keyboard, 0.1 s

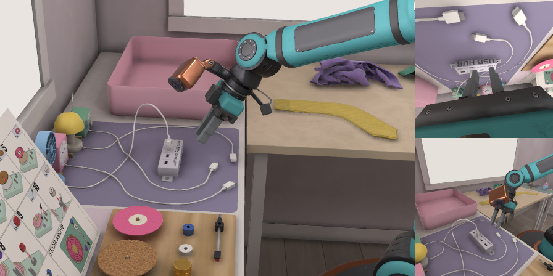R 4 639 1220, -54 84 -7, 13 0 -99, 25. Base. Camera 727, 1 47 88, 100 -2 0

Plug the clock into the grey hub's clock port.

> d5 s7 i1 q1 l4
